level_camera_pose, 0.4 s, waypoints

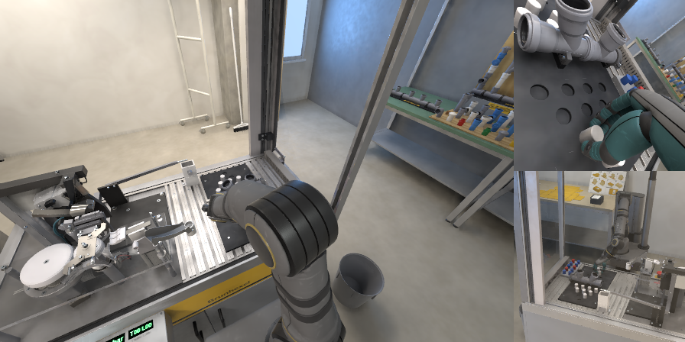R -41 602 436, 0 100 0, 57 0 82, 17, tips 12 24 104, 18 54 105, 4 54 105. Base. Camera 619, 0 65 76, 100 0 0
R490650359500600500557500582017t500500500i500500500m500500500 B500500500

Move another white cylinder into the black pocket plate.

R490646359500600500557500582012t501503499i500497499m500499500
